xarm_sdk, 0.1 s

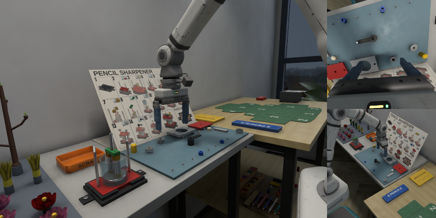R 535 -79 72, 0 0 -100, 31 95 1, 107. Camera 184 458 245, 57 -80 -19, -82 -58 -5
arm.set_servo_cartesian([534.7, -79.4, 72.1, 179.7, 0.1, 161.8])
arm.set_gripper_position(828)

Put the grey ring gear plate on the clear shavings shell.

arm.set_servo_cartesian([541.3, -124.5, 58.5, 180.3, 0.4, 166.8])
